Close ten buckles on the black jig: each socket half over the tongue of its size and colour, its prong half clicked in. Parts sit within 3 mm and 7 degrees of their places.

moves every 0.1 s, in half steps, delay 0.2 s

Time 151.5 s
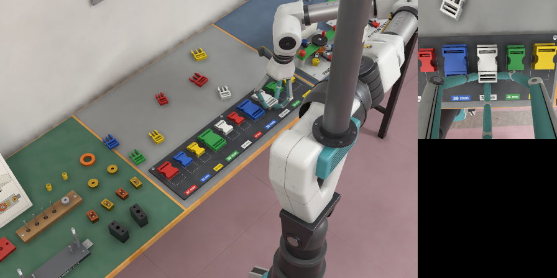C549 R542837572495600505597503523028t500473699i525514700m495503699e630740569

R486498512
R500498498t500499500i500496499
Rt500498501i501493499m503498500
Rt500497501i502489498m505497499
Rt500499501i501487498m506496499
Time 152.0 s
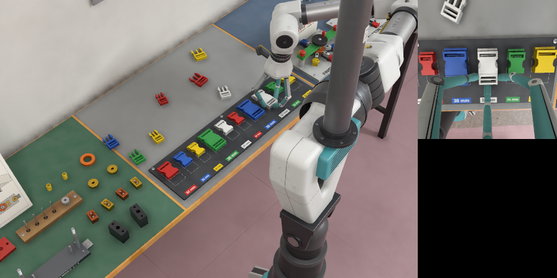C549 R541837573496600505597503523029t500474699i522517700m492505700e629741570

Rt500502500i500487498
Rt500505500i498487499m505498499
R498498498500500502500
R501498494
R503498492t500503498i497501499m499502499
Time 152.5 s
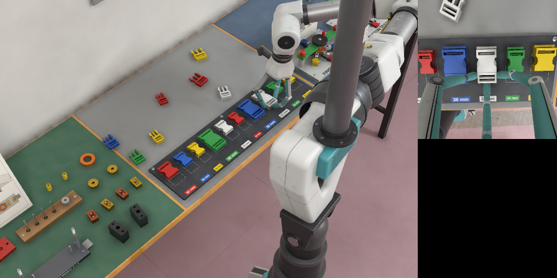C549 R542837572496600505597503523029t500471701i526512700m495502700e630740569

R503498492t500506497i494503499m498503499
Rt500507496i492503499m497505499
Rt500509496i490500499m499502500
Ri491496498m500499500
Rt500507500i492491498m501498501
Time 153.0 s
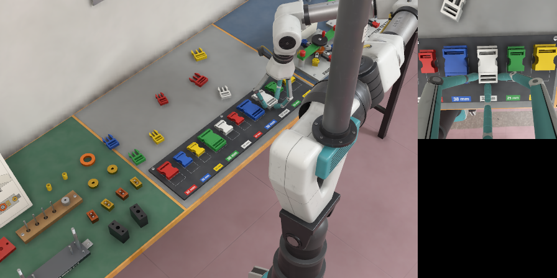C549 R542837572495600505597504523030t500474698i523518700m493506699e631740568

Rt500498501i501499500
Rt500492500i507505500m501499500
Rt500491498i510508500m501499500
Rt500492498i507506500
Rt500499500i501498500
Rt500502502i498494500
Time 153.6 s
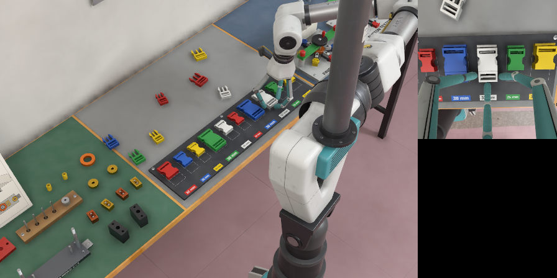C549 R542837572495600505597504523037t500467698i528522700m494503699e631740568

hold
Ri499497500
Rt500501501
Ri500499500
hold
hold
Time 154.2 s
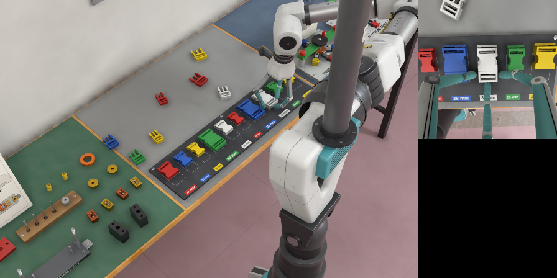C549 R542837572495600505597504523036t500467699i529518700m495503700e631740568

R501480494
R498464498500502500500
R477454519500506500500
R453458548500510500500
R424470578500514500500
R407484596500514498500
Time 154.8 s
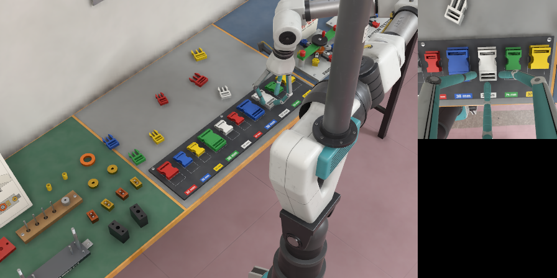C549 R541833573495600505598504521036t500467700i529517700m495503700e631739568

R398492603502514498500
R396496604502514500500
R396496606502514500500e393528543
R398498605502514500500
R396496604502514500500
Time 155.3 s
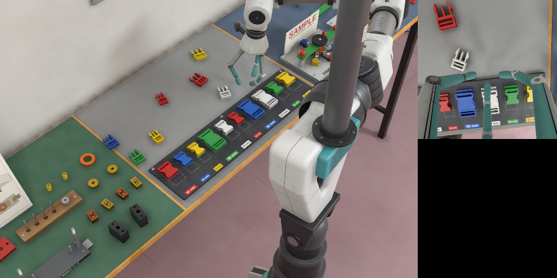C549 R522830593496600505599503512036t500467700i529517700m495503700e614746577

R396496604502514500500
R396496606502514500500
R400498603502516500500
R407502596504516501500
R420506581504514501500
